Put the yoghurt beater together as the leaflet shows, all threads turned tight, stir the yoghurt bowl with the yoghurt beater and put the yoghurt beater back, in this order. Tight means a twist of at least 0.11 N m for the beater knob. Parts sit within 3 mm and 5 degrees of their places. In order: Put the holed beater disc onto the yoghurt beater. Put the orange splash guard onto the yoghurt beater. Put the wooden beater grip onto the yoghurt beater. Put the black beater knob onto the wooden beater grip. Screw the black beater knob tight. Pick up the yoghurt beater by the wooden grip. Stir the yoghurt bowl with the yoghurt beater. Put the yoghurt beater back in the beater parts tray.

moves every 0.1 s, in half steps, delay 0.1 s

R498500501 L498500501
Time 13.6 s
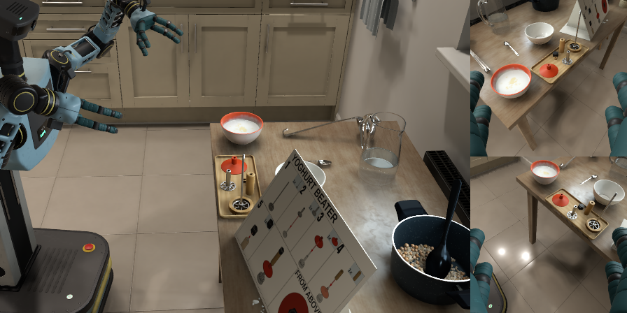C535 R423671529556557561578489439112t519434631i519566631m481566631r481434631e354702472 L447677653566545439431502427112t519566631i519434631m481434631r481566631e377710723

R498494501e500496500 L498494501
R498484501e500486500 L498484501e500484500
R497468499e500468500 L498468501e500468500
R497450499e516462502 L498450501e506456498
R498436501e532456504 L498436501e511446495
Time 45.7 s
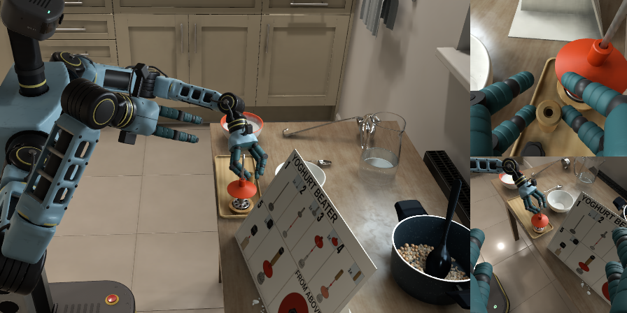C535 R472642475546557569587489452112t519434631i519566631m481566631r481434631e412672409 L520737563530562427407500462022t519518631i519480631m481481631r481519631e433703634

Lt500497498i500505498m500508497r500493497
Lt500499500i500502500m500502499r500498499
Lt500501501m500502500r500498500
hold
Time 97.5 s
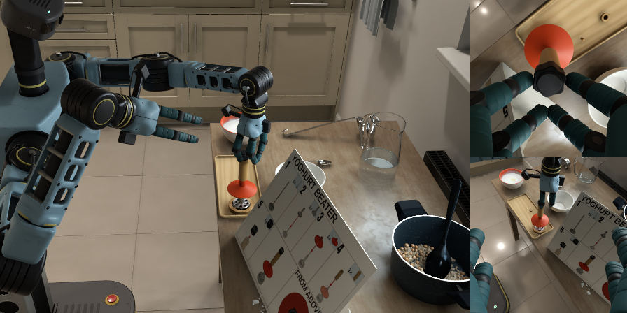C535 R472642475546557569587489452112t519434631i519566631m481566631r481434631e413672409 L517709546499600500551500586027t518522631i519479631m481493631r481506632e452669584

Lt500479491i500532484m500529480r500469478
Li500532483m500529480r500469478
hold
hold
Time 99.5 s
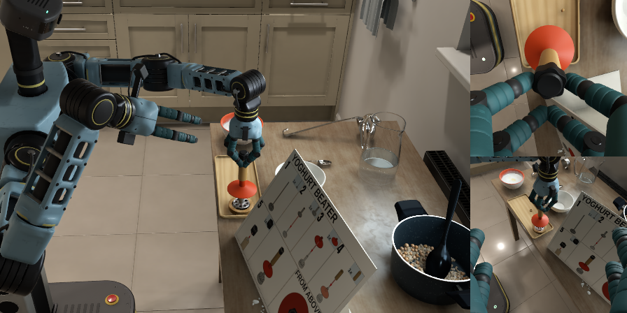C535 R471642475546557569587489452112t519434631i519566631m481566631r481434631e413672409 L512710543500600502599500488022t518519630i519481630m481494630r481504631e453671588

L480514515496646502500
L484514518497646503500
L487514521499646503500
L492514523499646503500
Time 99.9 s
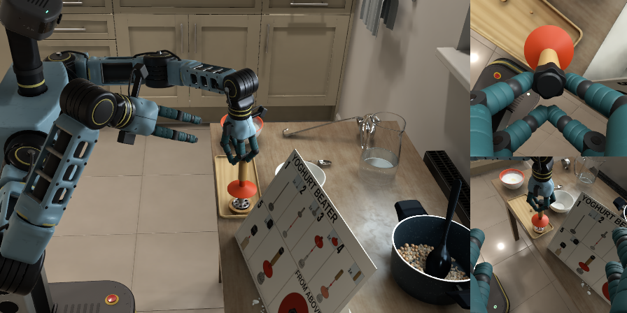C535 R471642475546557569587489452112t519434631i519566631m481566631r481434631e413672409 L509710545501600501557500418022t518519629i519481630m481494630r481504631e453672595

L497514523499646503500
L501514523499646503500
L506514524500646504500
L509514520502646504500
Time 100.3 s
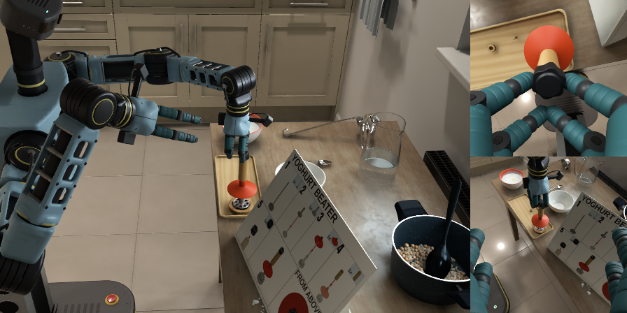C535 R471642475546557569587489452112t519434631i519566631m481566631r481434631e412672409 L508710549502600500476501403022t518519629i519481630m481494630r481504631e453672600

L512514519502646504500
L515514515501642502500
L515514511501632502500
L516514506501618502500
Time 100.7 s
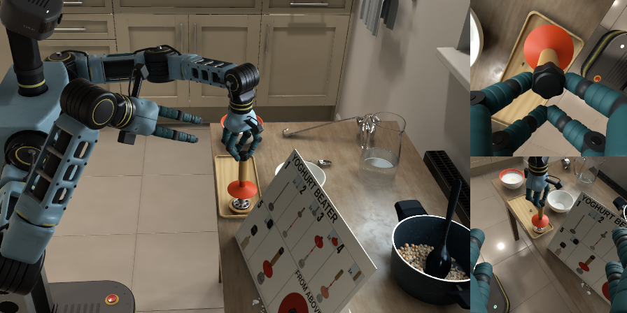C535 R471642475546557569587489452112t519434631i519566631m481566631r481434631e412672409 L511710552501600499412501453022t519519629i519481630m481494630r481504631e453671601

L514514503503604501500
L512512502503592501500
L511512500503582501500
L507514501503562501500
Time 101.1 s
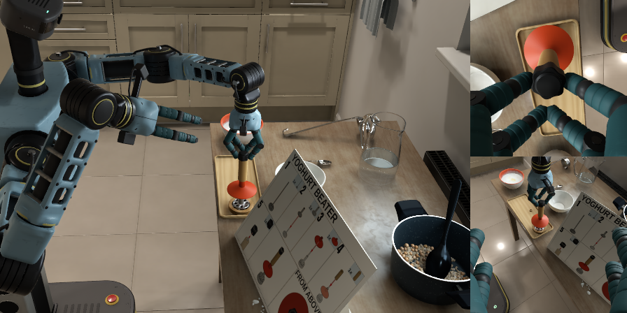C535 R471642475546557569587489451112t519434631i519566631m481566631r481434631e412672409 L513710553501600498401501515022t519519629i519481630m481494630r481504631e453670599

L503514501503538501500
hold
hold
hold
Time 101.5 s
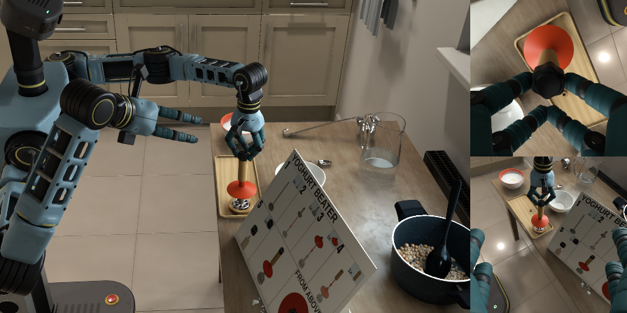C535 R471642475546557569587489451112t519434631i519566631m481566631r481434631e412672409 L515711552500600498408501540022t519519629i519481630m481494630r481504631e453670597

L498512501
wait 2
L496508502t500485495i500525490m500523486r500476485
L496502502t500495498i500509497m500508496r500491496
L496500502t500501500i500499500m500499500r500501500
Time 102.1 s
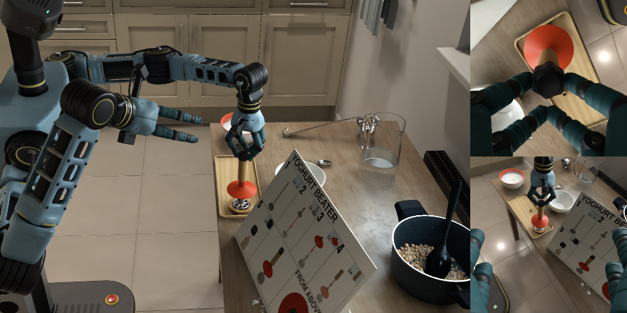C535 R471642475546557569587489452112t519434631i519566631m481566631r481434631e412672409 L515710552500600498409501541023t519519629i519481630m481494630r481504631e453670596

L496498502502500499500t500503500i500497500m500497500r500503500
L494498502502482499500t500505500i500496500m500496500r500505500
L491498504502460499500t500512501i500489501m500481500r500521500
L484498504500428500500t500510501r500521500
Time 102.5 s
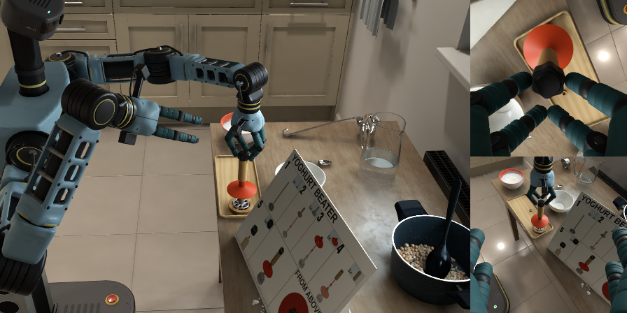C535 R472642475546557569587489452112t519434631i519566631m481566631r481434631e412672409 L515710552500600499408500539029t519523630i519477630m481491631r481507631e453670597

L482498503500402500500t500503501i500496501e498512516
L478500500496388500500t500497501i500501500m500493500
L478502499488384498500
L479506496479388492500
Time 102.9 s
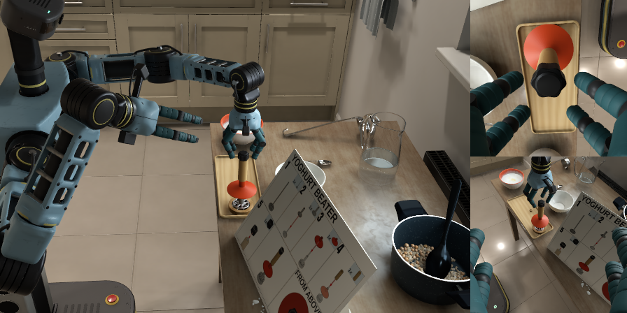C535 R472642475546557569587489452112t519434631i519566631m481566631r481434631e412672409 L512710553501600499401500490044t519530631i519470631m481473631r481527631e453671600

L481510497471392484500
L481514497461402471500
L483520496456412458500
L484522494455426445500
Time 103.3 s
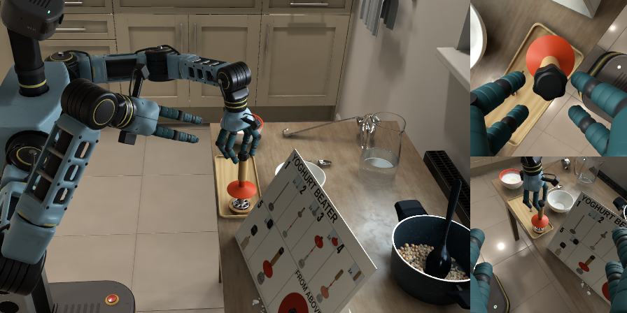C535 R472642475546557569587489452112t519434631i519566631m481566631r481434631e412672409 L510712551513598488427502432040t519528631i519471631m481472631r481528631e451676612

L488524492456438438500
L490522491463450438500e459556563
L492522491470460439500e466556543
L492516492478470448500e475550524
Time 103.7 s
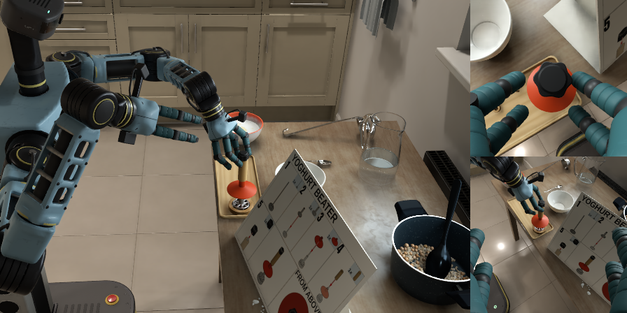C535 R472642475546557569587489452112t519434631i519566631m481566631r481434631e412672409 L509715550552583479460502408040t519528631i519471631m481472631r481528631e444685627

L495512493485476461500
L497506497492484475500
hold
hold
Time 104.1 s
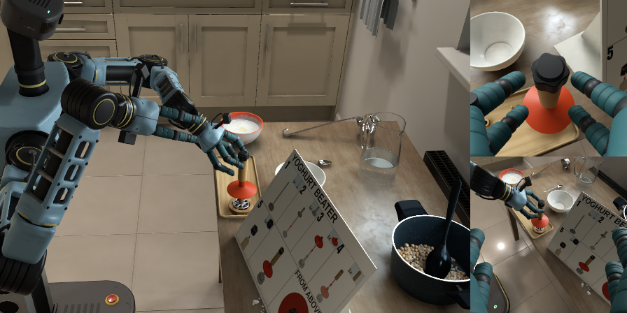C535 R472642475546557569587489452112t519434631i519566631m481566631r481434631e413672409 L509717549574564481475500403040t519528631i519471631m481472631r481528631e440692630

L498500501
hold
hold
L498498501t500488500i500512500m500512500r500488500
L497496499
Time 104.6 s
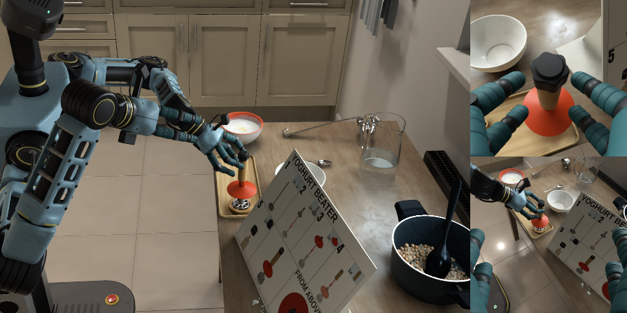C535 R472642475546557569587489452112t519434631i519566631m481566631r481434631e413672409 L509717549576563482477500403040t519528631i519471631m481472631r481528631e440692630

Lt500492500i500512500m500512500r500488500
Lt500495500i500505500m500506500r500494500
Lt500495498i500506498m500505498r500496498
Lt500488495i500515494m500513494r500488494
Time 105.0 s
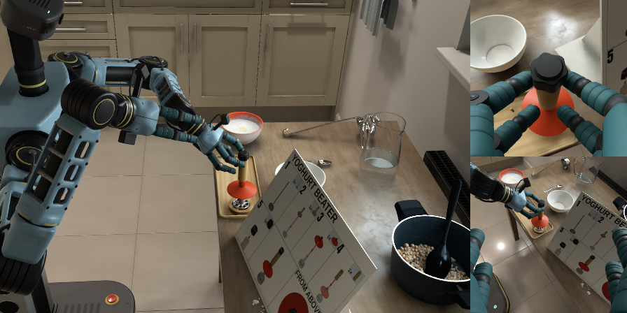C535 R472642475546557569587489452112t519434631i519566631m481566631r481434631e413672409 L509717548576563482477500403022t519518632i519481632m481485631r481516631e441692630

Lt500485493i500522490m500518491r500482491
Lt500488495i500520491m500513494r500487494
Li500519492m500506497r500494497
Lt500490497m500505498r500495498
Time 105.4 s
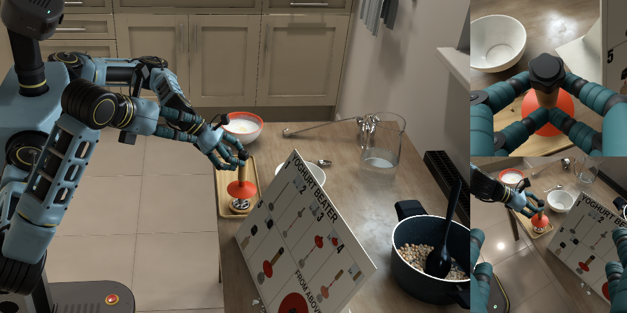C535 R472642475546557569587489452112t519434631i519566631m481566631r481434631e413672409 L509717548576563482477500403019t519515630i519481631m481494627r481506627e441692630

L496490502i500518493
L496480502
L498468505
L498460510500498500500t500491496i500517493m500504498r500496498
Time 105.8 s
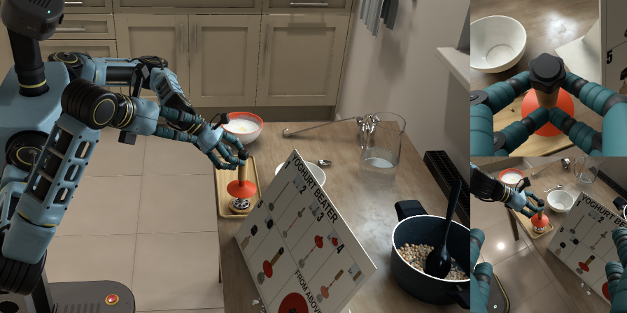C535 R472642475546557569587489452112t519434631i519566631m481566631r481434631e412672409 L509716548576563482477500403019t519516631i519481631m481494627r481507627e441692630

L497458529500496500500m500503498
L498462555500492500500t500491497i500516494r500497499
L497468586500490500500i500518493m500504498r500496498
L497470610500488500500t500489496i500519492m500506497r500494497
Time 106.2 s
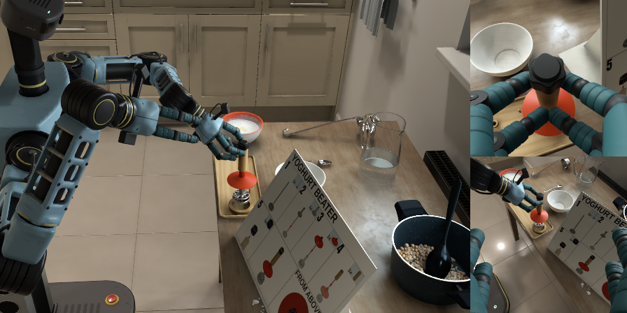C535 R472642475546557569587489452112t519434631i519566631m481566631r481434631e412672409 L509710552576563483478500402019t518516630i519481631m481494627r481507627e440689632

L498470623500488500500
L498468629500486500500
L497468632500486500500r500495498
L497468632500486500500
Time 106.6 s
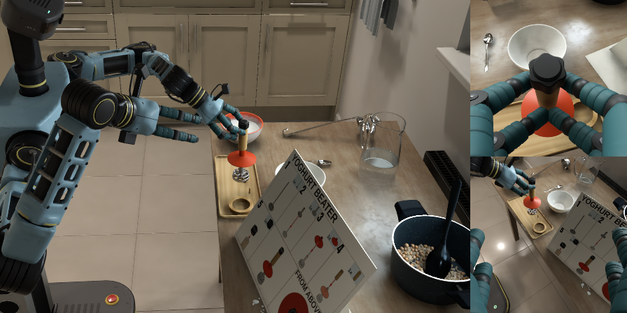C535 R472642475546557569587489452112t519434631i519566631m481566631r481434631e412672409 L509705572577563488485500401019t518516631i519481631m481494627r481506627e430686644

L497468632502486499500
L497470630502486499500
L497474632502486499500
L497478632500486500500
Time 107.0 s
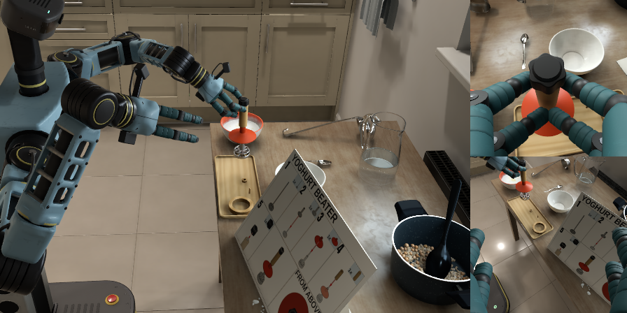C535 R472642476546557569587489452112t519434631i519566631m481566631r481434631e412672409 L509700594578563495493500400019t518516631i519481631m481494627r481506627e417683653

L498484633500486500500
L498488633500486500500
L498494629503486501500
L498496623502486499500
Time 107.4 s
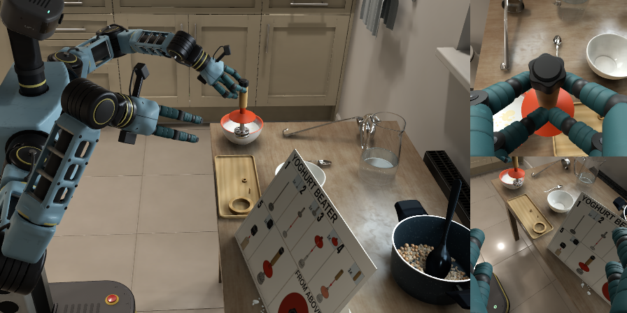C535 R472642476546557569587489452112t519434631i519566631m481566631r481434631e412672409 L509697617578563501501500400019t518516631i519481631m481494627r481506627e405680659

L498498603502488499500
L497498575
L497498545500494500500
L498498520
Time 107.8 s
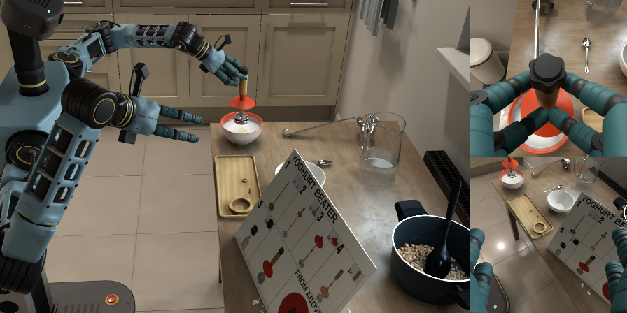C535 R472642476546557569587489452112t519434631i519566631m481566631r481434631e413672409 L509697635577563506507501400019t518516631i519481631m481494627r481506627e397678661

hold
hold
hold
hold
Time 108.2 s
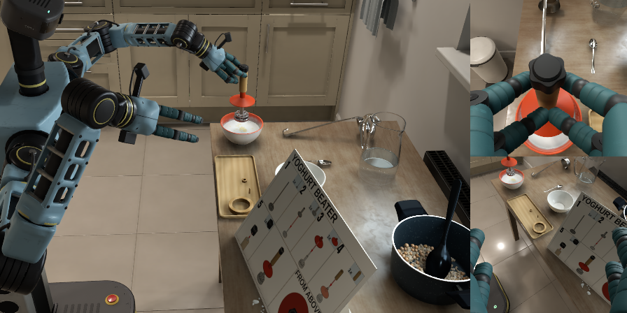C535 R472642476546557568587489452112t519434631i519566631m481566631r481434631e413672409 L509697638577563507509500400019t518516631i519481631m481494627r481506627e397678661

Lt500490497i499520492
hold
L498498496
Li499519492m500505498
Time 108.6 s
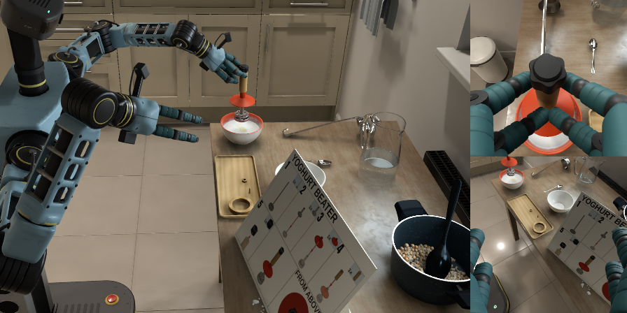C535 R472642476546557568587489452112t519434631i519566631m481566631r481434631e413672409 L509697638577563507509500400019t518516631i519481631m481494627r481506627e397678661

Li499518492
Li499518492r500496498
Lt501490496i499517492m500504498
Li499517493
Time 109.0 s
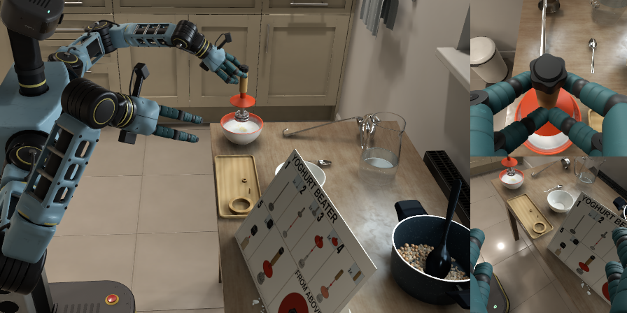C535 R472642476546557568587489452112t519434631i519566631m481566631r481434631e413672409 L509697638577563507509501400019t518516631i519482631m481494627r481506627e397678661

Li498517493
Li498519493m500505498r500495498
L497508499500502500500i498519492m500506497
L498522501t500489496i499520492r500494497
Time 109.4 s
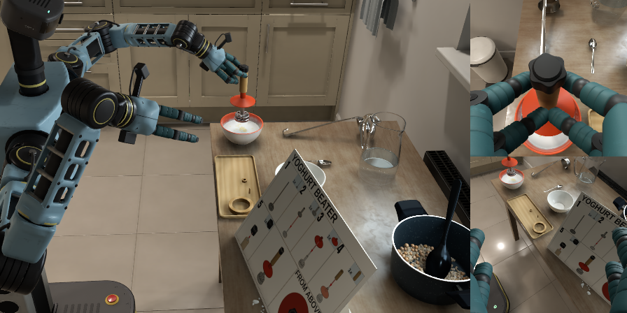C535 R472642476546557568587489452112t519434631i519566631m481566631r481434631e413672409 L509697638577563507509500400019t519516631i519481631m481494627r481506627e397678661

L497542499i499520492
L497556497497500499500i499520491
L493560494i499520492
L492558491i499520492
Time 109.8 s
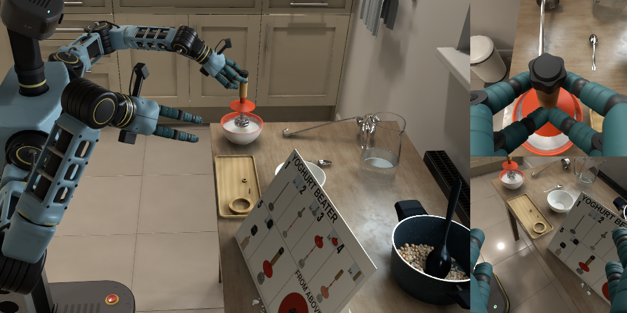C535 R472642476546557568587489452112t519434631i519566631m481566631r481434631e413672409 L509703637577563506508500400019t519516631i519481631m481494627r481506627e396679661

L501546482i499520492
L516534476i499520492
L531518487i499520492e536510493
L540508507i499520492
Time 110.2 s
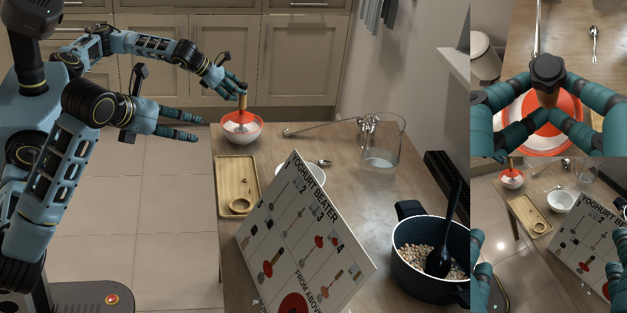C535 R472642476546557568587489452112t519434631i519566631m481566631r481434631e413672409 L510712635577563506508499400019t519516631i519481631m481494627r481506627e396681661

L529500531i499520492
L509496546i499520492
L482496549i499520492
L461496541
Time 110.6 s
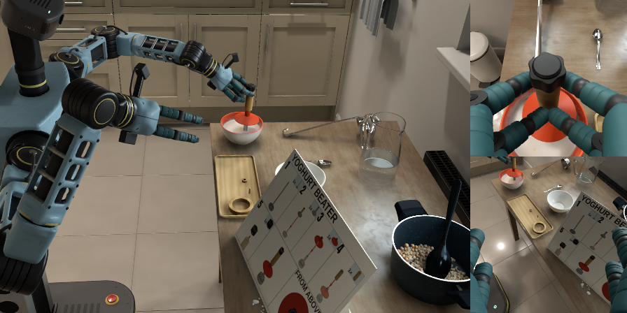C535 R472642476546557569587489452112t519434631i519566631m481566631r481434631e413673409 L515713638577563506508499400019t519516631i519481631m481494627r481506627e400682660

L448498520
L443498498
L451498473
L466498456
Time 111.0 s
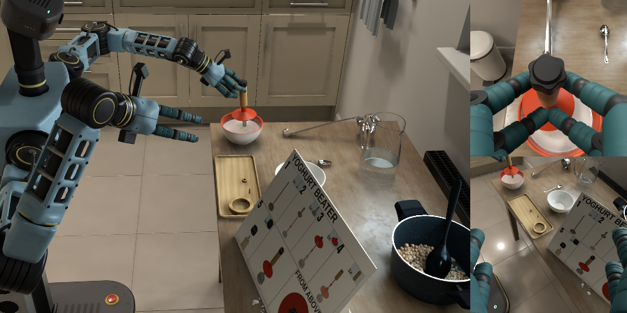C535 R472642476546557569587489452112t519434631i519566631m481566631r481434631e413673409 L508713643578563506508499400019t519516631i519481631m481494627r481506627e392679662

L490498446
L514498446
L535498459
L549498477
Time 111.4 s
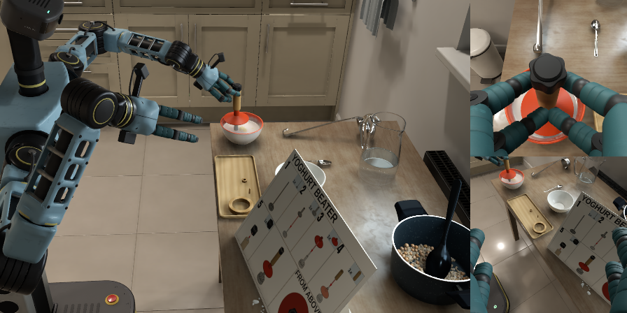C535 R472642476546557568587489452112t519434631i519566631m481566631r481434631e413673409 L505713635577563506508499400019t519516631i519481631m481494627r481506627e392679662

L551498502
L543496525
L527496543
L506496554
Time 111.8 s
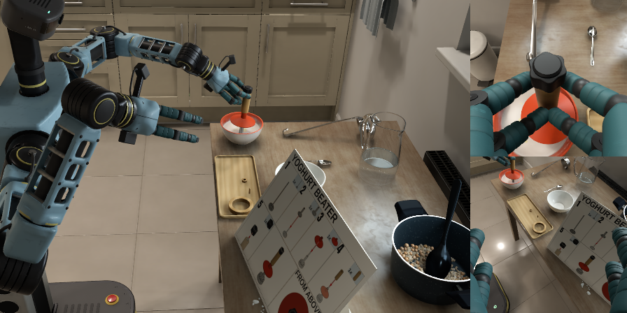C535 R472642476546557568587489452112t519434631i519566631m481566631r481434631e413673409 L513713634577564506508499400019t519516631i519481631m481494627r481506627e400682660

L481498552
L462498542
L448498520
L445498498
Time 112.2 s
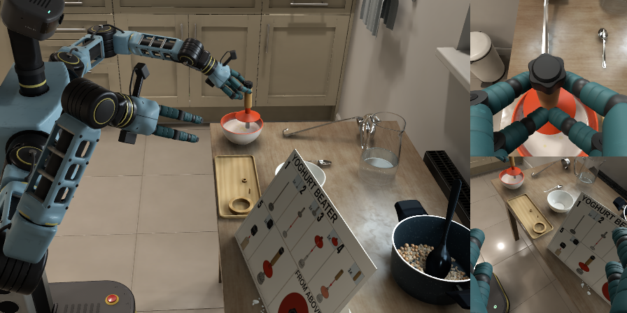C535 R472642476546557569587489452112t519434631i519566631m481566631r481434631e413673409 L512713642577563506508499400019t519516631i519481631m481494627r481506627e396681661

L451498473
L466498456
L491498447
L514498446
